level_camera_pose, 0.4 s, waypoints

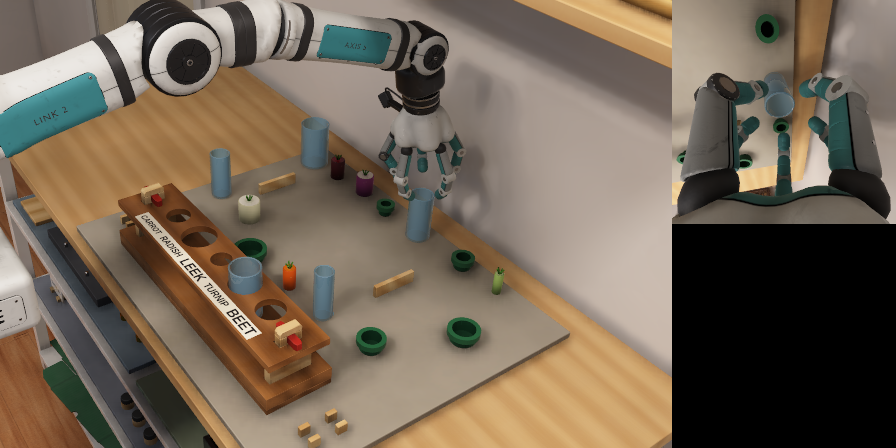R 182 747 1197, 14 99 8, 93 -10 -35, 68, tips 0 -42 146, 40 -13 147, 25 34 147, -25 34 146, -40 -13 146. Base. Camera 1729, 2 58 82, 100 -4 0
R545687549514599508593490465068t500500500i500500500m500500500r500500500l500500500 B500500500

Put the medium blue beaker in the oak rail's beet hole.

R545692549513599508593491465057t500506500i493502500m496495500r504495500l505502500
